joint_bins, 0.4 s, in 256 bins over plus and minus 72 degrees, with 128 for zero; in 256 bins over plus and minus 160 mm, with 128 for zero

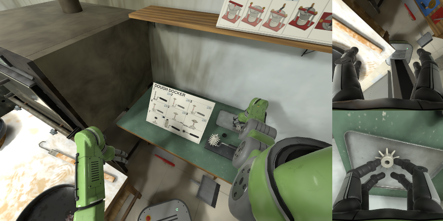R joints 50 51 1 26 160 83 45, 489 -658 28, 14 -7 -99, 49 87 0, 25, tips 18 -21 146, 18 20 146, -18 14 144, -18 -14 144. L joints 1 -45 81 71 128 138 -143, 394 200 129, 0 0 -100, 0 -100 0, 126, tips 18 74 147, 18 -74 147, -18 -74 147, -18 74 147. Torso joints 830. Base. Camera 108 -21 812, 62 -15 -77, -24 -97 0

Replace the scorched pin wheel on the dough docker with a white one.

128 123 134 132 125 135 126 16 128 131 127 128 124 126 128 125 127 128 131 127 128 128 128 128 128 128 128 255 128 128 128 128 128 128 128 128 128 128 128 128 128 128 128 128
